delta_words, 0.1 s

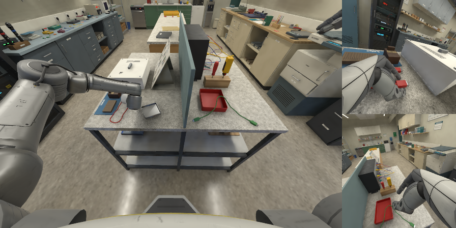R 422 72 384, -53 76 37, 58 0 82, 12, tips 15 31 134, 17 71 135, 7 47 80, -11 43 71. L -282 537 655, 13 61 78, 99 0 -16, 16, tips 15 -27 134, 17 -72 136, 7 -47 80, -11 -43 71. Base. Head 0 48. Camera 1412, 0 74 67, 100 0 0

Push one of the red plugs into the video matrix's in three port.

R left 1 away 1 tipaway 0 close 1t500500500i499500500m500500500r500500499 L left 2 down 4 tipaway 0 close 16t501496500i500505500m499500500r500500500 B500500500 E500499
